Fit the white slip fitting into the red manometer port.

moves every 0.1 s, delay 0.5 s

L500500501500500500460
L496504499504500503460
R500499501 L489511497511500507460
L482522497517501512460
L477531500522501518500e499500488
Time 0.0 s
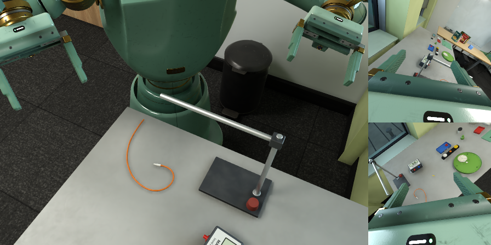C552 R440607347543560433415501447110e363618403 L564611366462521410409477534110e618645461

L474537502524501523500
L474539504524502525500
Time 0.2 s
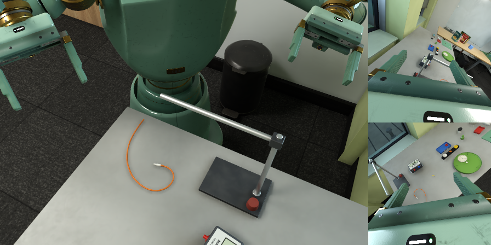C552 R441607347543560433415501447110e363618403 L564611366462521410409476533089e618645461

L475539506523502525500
L475540508523502525500
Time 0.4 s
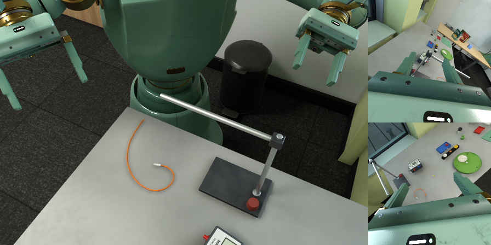C552 R441607347543560433415501447110e363618403 L561614365460528413411467531050e619642459

L475539508524501524500e486522503
L474539507525501524500
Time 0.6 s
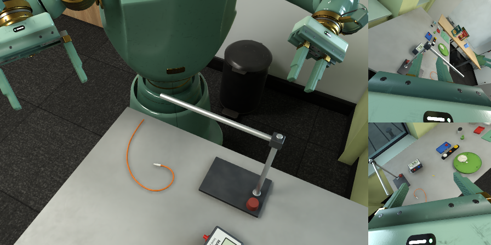C552 R440607347543560433415501447110e363618403 L555622366454536419417449524034e619642457

L471538506525500523500
L470537506526499521500
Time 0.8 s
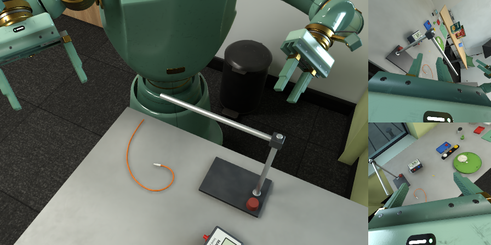C552 R440607347543560433415501447110e363618403 L550630366446540426429431514034e618645456

L468537505528499519500
L467535503529499517500
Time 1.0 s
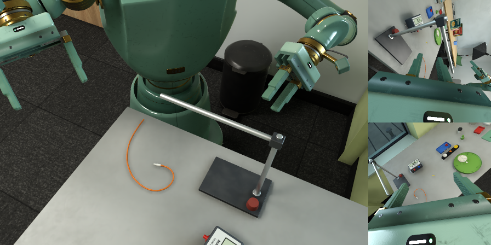C552 R441607347543560433415501447110e363618403 L545639368438542434443418502034e615649457

L464534501530498514500
L462532499531497511500e478516476
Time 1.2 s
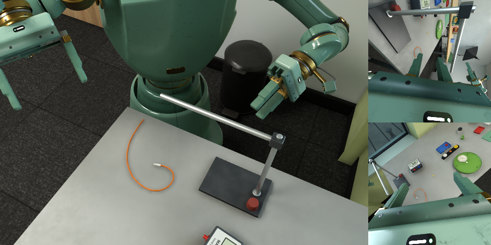C552 R440607347543560433415501447110e363618403 L539647369430542442459410485034e612655457

L459530496533497508500e475513469
L457527494533496504500e474508462
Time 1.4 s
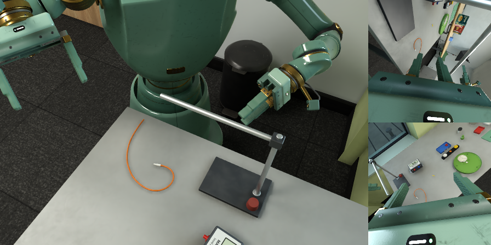C552 R440607347543560433415501447110e363618403 L532656371424541450474410466034e608659457

L454524491533495499500e471502455
L454522489533494495500e468497450
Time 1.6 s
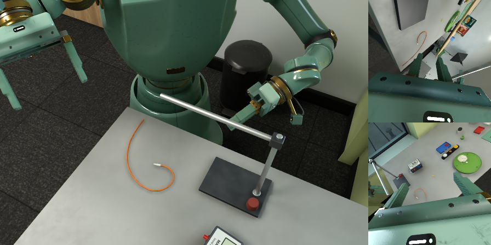C552 R441607347543560433415501447110e363618403 L524663371419541459485417446034e605662454

L457518487529493492500
L462514487525494490500
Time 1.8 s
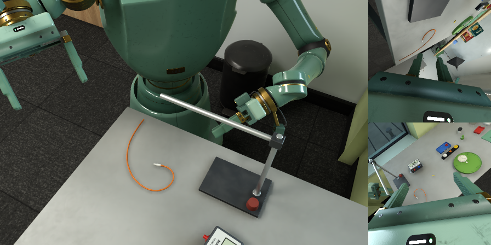C552 R441607347543560433415501447110e363618402 L515670371416544467492431428034e600666449

L471511489519495491500
L480509491512496493500
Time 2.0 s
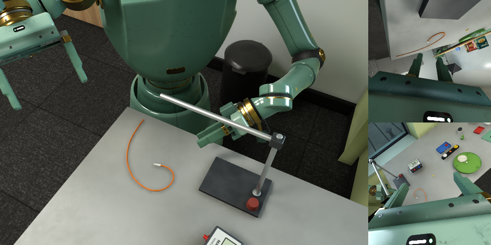C552 R441607347543560433415501447110e363618403 L505676369416549477495452412034e594668441

L489506494506498495500
L496502497
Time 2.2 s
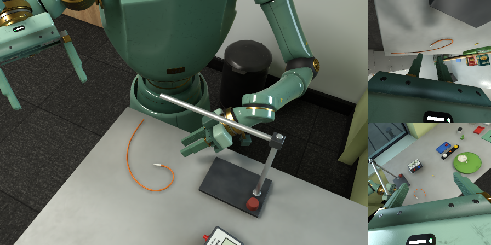C552 R440607347543560433415501447110e363618403 L493682366420560489498479402034e583667425

hold
hold
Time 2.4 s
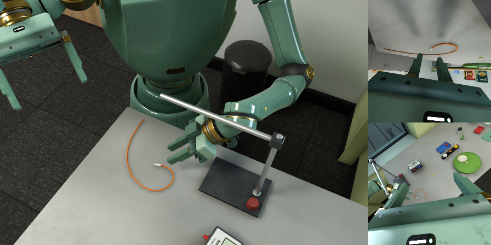C552 R440607347543560433415501447110e363618403 L486685363425566496501494400034e577664417

hold
L500500500500500500485
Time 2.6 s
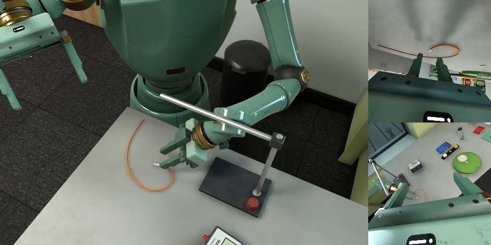C552 R440607347543560433415501447110e363618403 L484686362428569498502499400034e574663415

L499501501
L498503502500499500500
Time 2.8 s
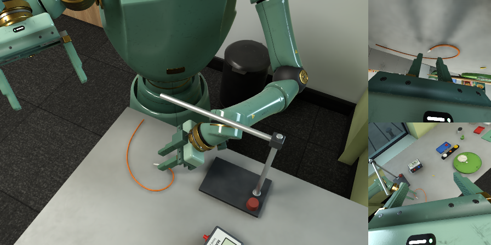C552 R440607347543560433415501447110e363618403 L483686362428570498502500400034e573662413

L497504502
L497504502
L497504501500499500500
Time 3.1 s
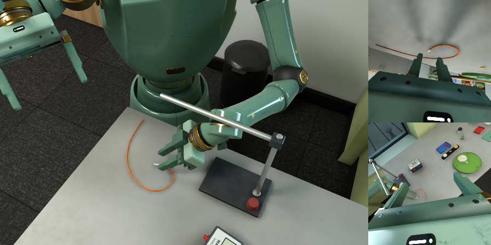C552 R440607347543560433415501447110e363618403 L483687362428570498502500400018e573662413

L497504501
L497504501
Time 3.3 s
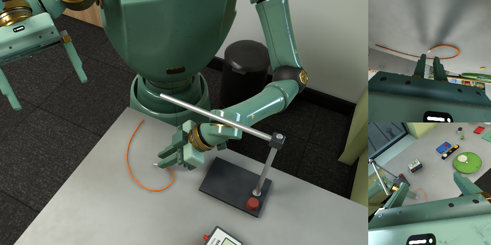C552 R440607347543560433415501447110e363618403 L483687362428570498503500400019e573662413

L497504500
L498504499
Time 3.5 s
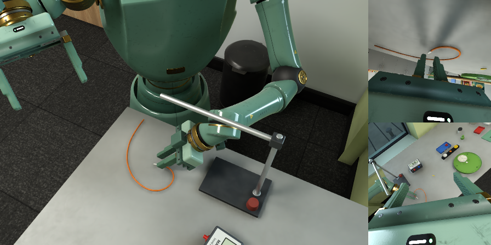C552 R440607347543560433415501447110e363618403 L482688362428570498503500400019e572663414

L498503500
L498503500
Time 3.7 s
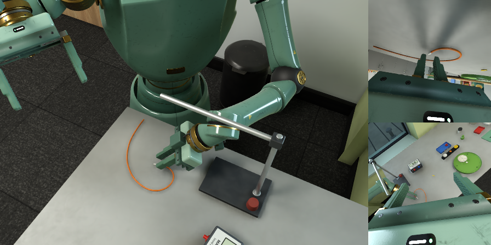C552 R440607347543560433415501447110e363618403 L482689362429570497504500400019e572663414

L499503500
L499502500
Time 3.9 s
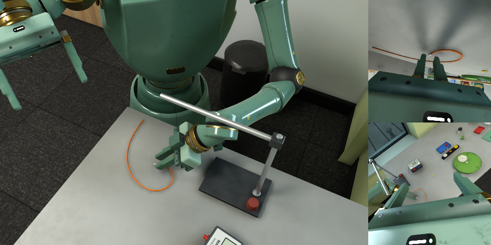C552 R440607347543560433415501447110e363618403 L481690362428570497504500400019e571664414

L498502500
L500500501
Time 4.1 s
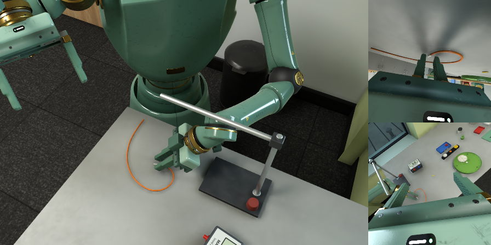C552 R440607347543560433415501447110e363618403 L481691362428570497504500400019e571664414

hold
hold
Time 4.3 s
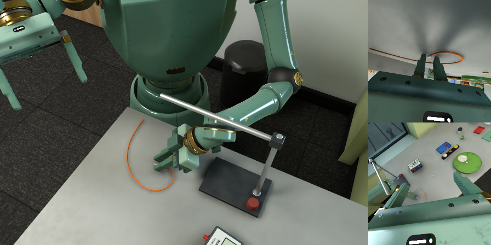C552 R440607347543560433415501447110e363618403 L480692362428570497504500400019e570664414

hold
hold
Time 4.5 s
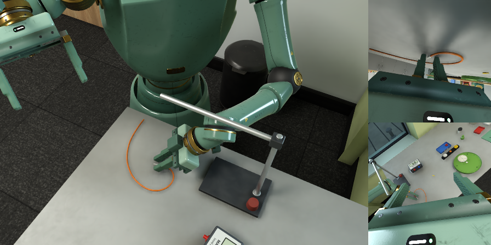C552 R441607347543560433415501447110e363618403 L480692362428570497504500400019e570664415

hold
L500500500500500500493
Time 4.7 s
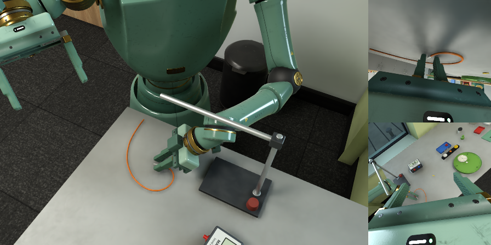C552 R440607347543560433415501447110e363618403 L480692362428570497504500400019e570664415

hold
L500500500500500500496
hold
L499500500499500500497
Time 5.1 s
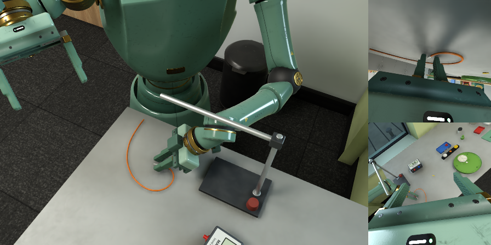C552 R440607347543560433415501447110e363618403 L480692362428570497504500400019e570664415

hold
hold
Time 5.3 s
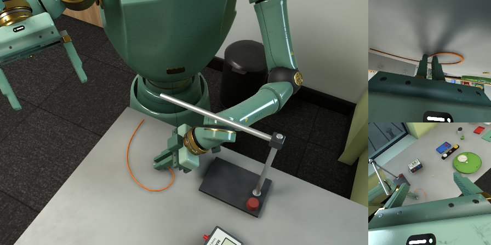C552 R440607347543560433415501447110e363618403 L480692362428570497504500400012e570664415

hold
L501495500497501499500
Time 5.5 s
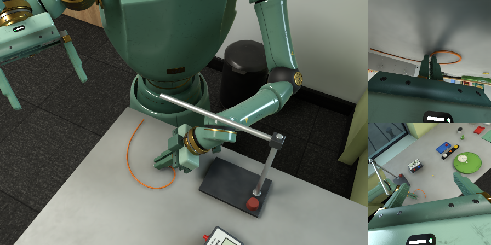C552 R441607347543560433415501447110e363618403 L480692362428570497504500400005e570664415

L502490499492502498500
L503488497485504497500
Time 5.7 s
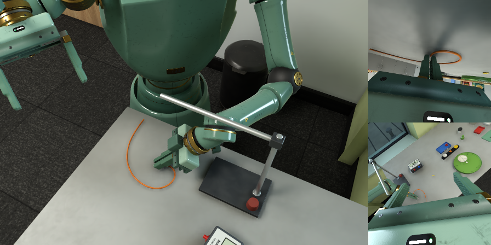C552 R440607347543560433415501447110e363618403 L480692362428570497504500400004e570664415

L504489495479507496500
L505491494474509494500
L507492492470510491500
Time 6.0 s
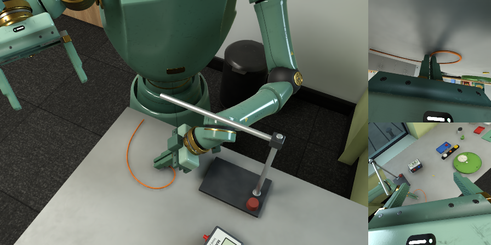C552 R440607347543560433415501447110e363618403 L480692362428570497504500400004e570665415

L507493491469510489500
L507494491470510487500
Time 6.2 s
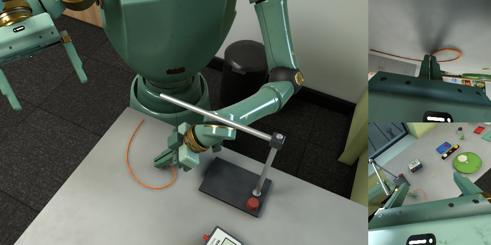C552 R440607347543560433415501447110e363618403 L481690362429570494502494400004e571664414

L507494491470510485500
L507494491471510484500
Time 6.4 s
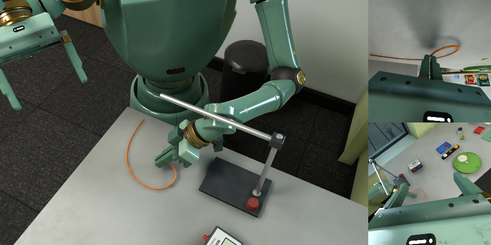C552 R440607347543560433416501447110e363618403 L481687361431571487497479402004e572664415

L507495490472510482500
L507495489474510481500e501499500
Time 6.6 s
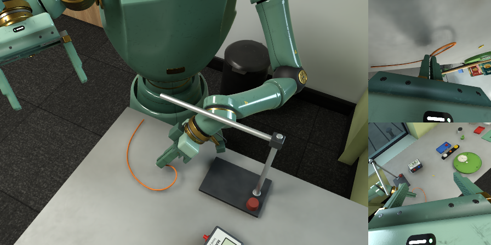C552 R440607347543560433416501447110e363618403 L483686359434571476488458410004e574664416

L507495489475510479500
L507496489476510477500
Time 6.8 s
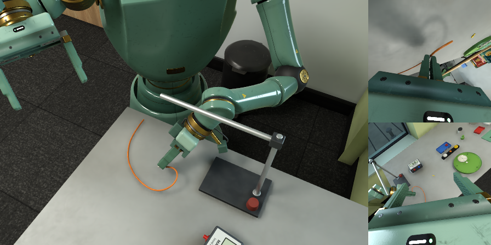C552 R440607347543560433416501447110e363618403 L484685357438570465476441423004e575665417

L507496489477510476500
L507496488478509475500
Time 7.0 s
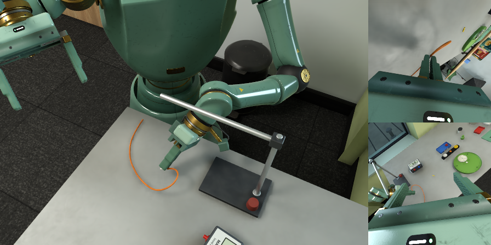C552 R440607347543560433416501447110e363618403 L486683355443568454463429440004e576664418

L507496488480509474500
L506497488481509472500
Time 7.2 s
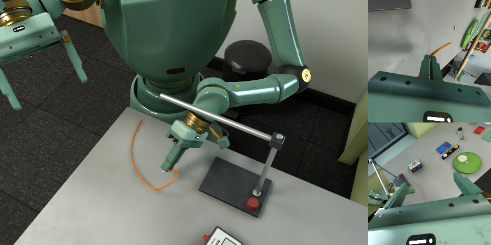C552 R440607347543560433415501447110e363618403 L488682352450565443445425463004e577663417

L506498488483509471500
L506497487485508470500
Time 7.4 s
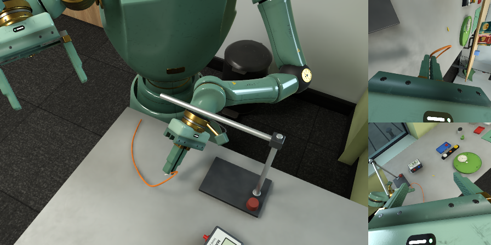C552 R440607347543560433415501447110e363618403 L489682350455563437434429476004e577663416

L506497487487508469500
L506498487489508469500
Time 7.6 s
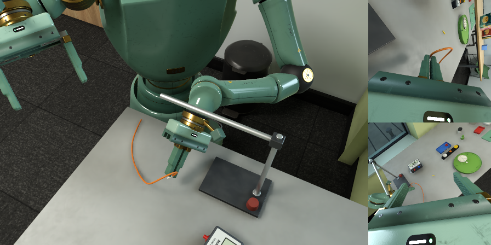C552 R441607347543560433415501447110e363618403 L491681347463558428417444497004e577660413

L506499487491508468500
L506499487493508467500
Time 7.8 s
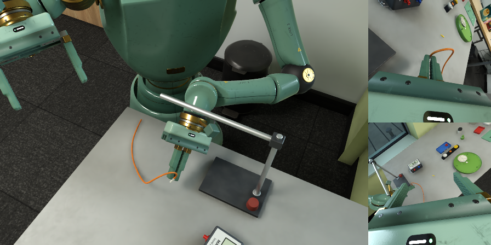C552 R440607347543560433415501447110e363618403 L492680344470555422407463509004e576657410

L505499487495507467500
L506499487496507467500
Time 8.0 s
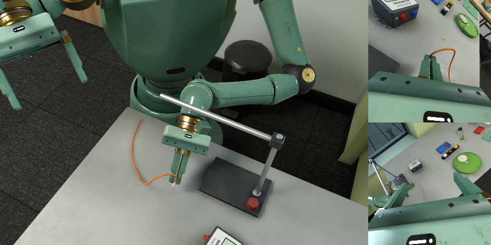C552 R441607347543560433415501447110e363618403 L493680342476553419403481516004e575655408

L505500487498508467500
L505500487499508467500
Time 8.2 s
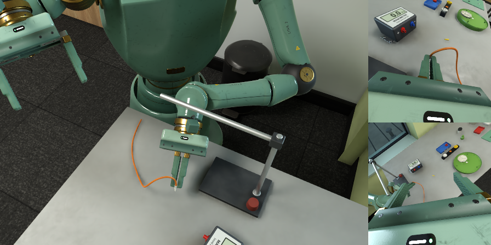C552 R440607347543560433415501447110e363618403 L494680339483550415403506523004e574652405

L505501487501507467500
L505501487502507467500
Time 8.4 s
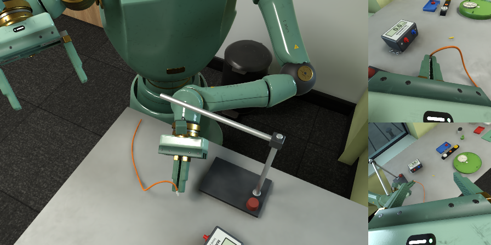C552 R440607347543560433415501447110e363618403 L496680336490548413409531528004e572648401

L505502487504508467500
L506502487505508467500
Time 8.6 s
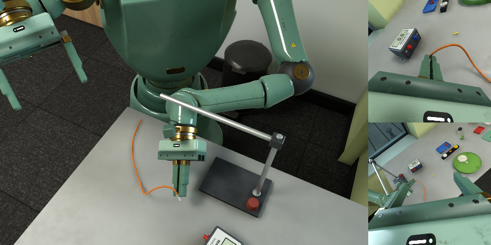C552 R440607347543560433415501447110e363618403 L497680332497547412421553531004e569645398

L506502486506508467500
L506503487507508468500
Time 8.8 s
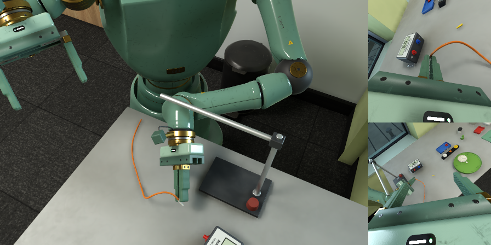C552 R440607347543560433415501447110e363618403 L498680329503546411440572535004e565641395

L506504488508507472500
L507503490507506478500
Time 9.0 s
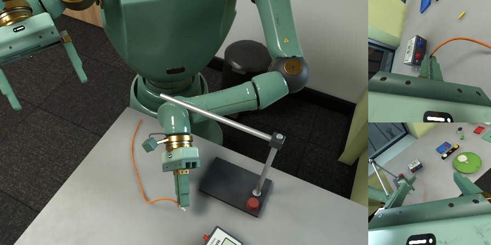C552 R440607347543560433415501447110e363618403 L499680326510545411461584538004e562637393

L507502492505504485500
L506503494504503490500
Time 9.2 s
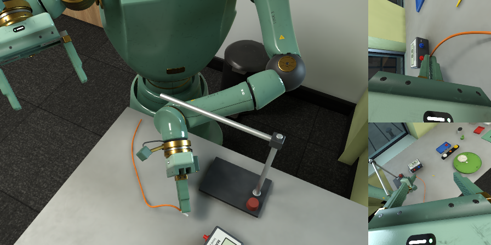C552 R440607347543560433415501447110e363618403 L500681323516545412486589543004e558634391

L504501496
L502500499500501498500
